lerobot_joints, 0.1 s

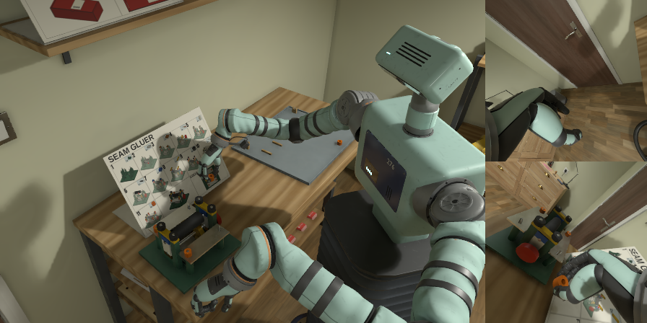R joints 18 46 2 108 84 -97 24, 474 -337 158, -1 0 -100, 91 42 -1, 13, tips 12 25 104, 21 50 106, 5 52 105. L joints 68 63 -48 102 88 -95 80, 558 233 293, 0 1 -100, -100 0 0, 20, tips 13 -16 104, 12 -62 105, 5 -36 62. Torso joints 316. Base. Camera 597 663 992, -18 -77 -61, -97 23 0
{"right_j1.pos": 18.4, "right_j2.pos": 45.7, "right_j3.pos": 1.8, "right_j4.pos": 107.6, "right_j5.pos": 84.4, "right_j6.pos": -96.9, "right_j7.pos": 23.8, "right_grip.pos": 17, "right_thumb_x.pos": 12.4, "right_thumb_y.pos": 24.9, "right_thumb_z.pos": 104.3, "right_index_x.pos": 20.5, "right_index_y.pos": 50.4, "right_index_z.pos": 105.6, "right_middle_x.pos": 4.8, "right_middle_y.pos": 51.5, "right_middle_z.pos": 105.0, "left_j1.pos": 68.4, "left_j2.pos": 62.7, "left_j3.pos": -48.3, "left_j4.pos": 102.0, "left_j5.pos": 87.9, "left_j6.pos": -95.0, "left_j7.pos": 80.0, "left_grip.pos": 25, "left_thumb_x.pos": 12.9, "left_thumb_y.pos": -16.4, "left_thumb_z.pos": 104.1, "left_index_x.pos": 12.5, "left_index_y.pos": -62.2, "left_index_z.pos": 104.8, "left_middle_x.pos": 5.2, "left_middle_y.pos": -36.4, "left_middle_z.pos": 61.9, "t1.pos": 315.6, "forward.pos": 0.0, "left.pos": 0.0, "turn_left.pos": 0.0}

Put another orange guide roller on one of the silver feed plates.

{"right_j1.pos": 27.1, "right_j2.pos": 41.5, "right_j3.pos": -3.1, "right_j4.pos": 99.1, "right_j5.pos": 82.8, "right_j6.pos": -96.2, "right_j7.pos": 18.7, "right_grip.pos": 1, "right_thumb_x.pos": 14.4, "right_thumb_y.pos": 38.2, "right_thumb_z.pos": 100.4, "right_index_x.pos": 18.9, "right_index_y.pos": 42.6, "right_index_z.pos": 102.8, "right_middle_x.pos": 5.1, "right_middle_y.pos": 46.5, "right_middle_z.pos": 102.9, "left_j1.pos": 68.4, "left_j2.pos": 62.7, "left_j3.pos": -48.3, "left_j4.pos": 102.0, "left_j5.pos": 87.9, "left_j6.pos": -95.0, "left_j7.pos": 80.0, "left_grip.pos": 25, "left_thumb_x.pos": 12.8, "left_thumb_y.pos": -16.5, "left_thumb_z.pos": 104.1, "left_index_x.pos": 12.4, "left_index_y.pos": -62.0, "left_index_z.pos": 104.8, "left_middle_x.pos": 5.2, "left_middle_y.pos": -36.3, "left_middle_z.pos": 61.8, "t1.pos": 315.5, "forward.pos": 0.0, "left.pos": 0.0, "turn_left.pos": 0.0}
